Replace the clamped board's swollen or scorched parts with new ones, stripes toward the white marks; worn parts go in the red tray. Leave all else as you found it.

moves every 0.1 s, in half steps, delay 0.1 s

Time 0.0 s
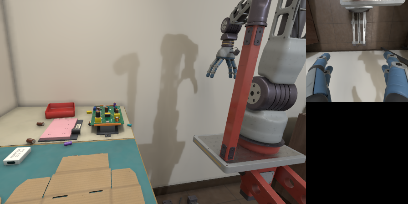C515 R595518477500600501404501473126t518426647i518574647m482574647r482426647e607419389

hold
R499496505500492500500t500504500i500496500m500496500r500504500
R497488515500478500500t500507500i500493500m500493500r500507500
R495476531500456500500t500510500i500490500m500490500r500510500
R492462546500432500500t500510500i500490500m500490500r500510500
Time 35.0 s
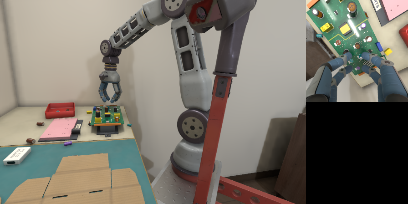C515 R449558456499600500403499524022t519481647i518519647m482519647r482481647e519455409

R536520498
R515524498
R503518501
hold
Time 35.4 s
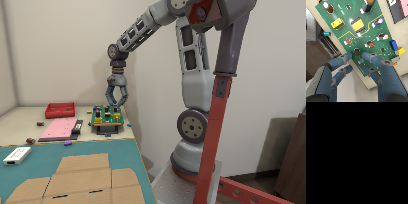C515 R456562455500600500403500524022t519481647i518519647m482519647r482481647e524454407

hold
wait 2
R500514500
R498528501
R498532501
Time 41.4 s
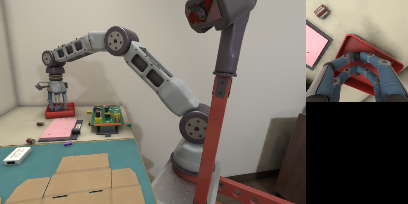C515 R381575451500600500417500555011t519487647i518514647m482506644r482494644e468490419

Rt500499500
Rt500499500i500500499m500501500r500499500
Rt500497500i500502500m500502500r500498500
Rt500494499i500506499m500508501r500492501
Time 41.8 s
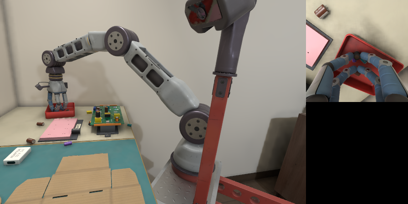C515 R381575451500600500417500555015t519485647i518516647m482508644r482492644e468490419

Ri500506500m500510502r500490502
Rt500497500i500503500m500509502r500491502
R500496500m500506502r500494502
R500476500m500504501r500496501
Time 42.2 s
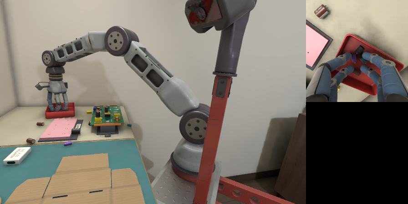C515 R381575451500600500417500555025t519480647i518521647m482517646r482483646e468490419

R500454500
R500442500
R500442500
R500454500
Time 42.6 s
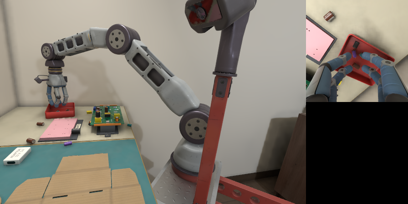C515 R381565451500600501417499555025t519480647i518520647m482520646r482480646e469488419

R504470500499502498500
R521478500499506498500
R544480500500510500500
R578486498500518500500
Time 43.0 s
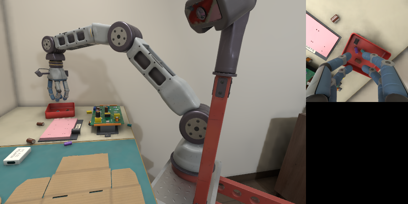C515 R384559451500600500418500558025t519480647i518520647m482520646r482480646e471486419

R607496500500524500500
R625498499500528500500
R633500498500530500500t500501500i500499500
R635500497500530500500
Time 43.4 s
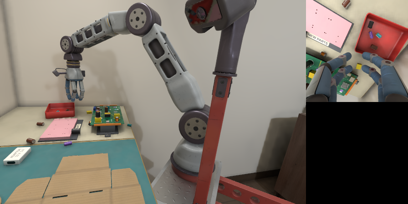C515 R407558450500600500430500571025t519480647i518520647m482520646r482480646e488470415

R633500498499530498500
R626500498499530498500
R617500498499526498500
R597502499501522497500
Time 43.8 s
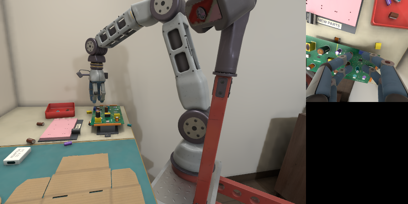C515 R434558450499600500447499585023t519481647i518520647m482520646r482480646e510458410

R571506498501516497500
R541514499499510498500
R519520501
R504516500
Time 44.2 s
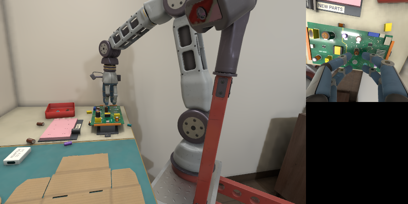C515 R447560450500600500456500590023t519481647i518520647m482520646r482480646e521454407

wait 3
R500500500
hold
hold
R500514500
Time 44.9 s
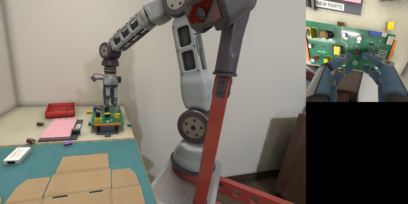C515 R448561450500600500456500590023t519481647i518520647m482520646r482480646e520454407

R500528500
R500532500
R500526500
hold
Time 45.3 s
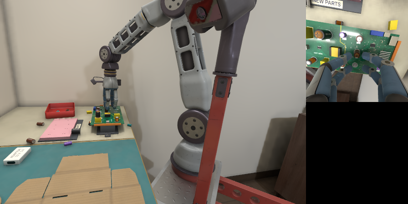C515 R448565450500600500456500590023t519481647i518520647m482520646r482480646e518455408

R500504500
hold
Rt500504500i500497500m500497500r500503500
Rt500506500i500495500m500495500r500505500
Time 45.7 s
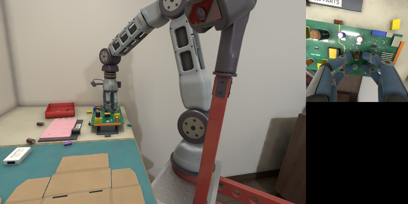C515 R448567450500600500456500590023t519481647i518520647m482520646r482480646e517455409

Ri500495500
Rt500506500i500495500m500495500r500505500
Rt500501500i500495500m500495500r500505500
Ri500499500r500505500
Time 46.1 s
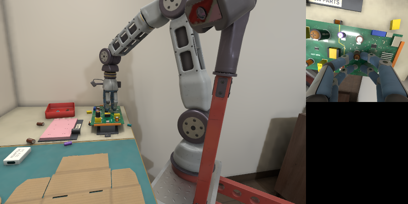C515 R448567450500600500456500590013t519486647i518515647m482514646r482486647e517455408

Rt500505498i500494498m500496499r500504499
Rt500513495i500485494m500488495r500512495
Rt500519492i500477489m500481490r500519490
Rt500519490i500475487m500481489r500519489
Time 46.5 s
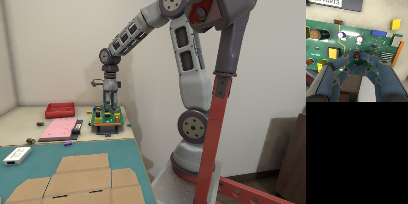C515 R448567450500600500456500590011t519487647i518514647m482507644r482493644e517455408

Rt500520491i500474487m500483491r500517491
Rt500519491m500484492
Rr500516492
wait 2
R500494500
R500486500
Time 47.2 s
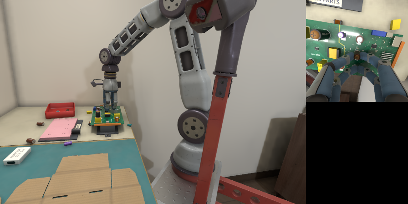C515 R448567450500600500456500590010t519488647i518513646m482505643r482495643e517455408

R500474500
R500468500
R500464500
R499464498
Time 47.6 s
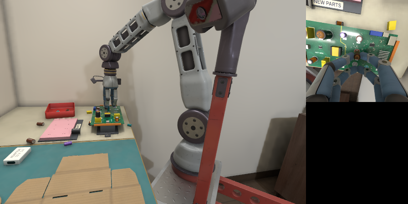C515 R448563450500600500456500590010t519488647i518513647m482505643r482495643e519455407

R496468500500502500500
R488476503500504500500
R466486509500510500500
R439494515500518500500
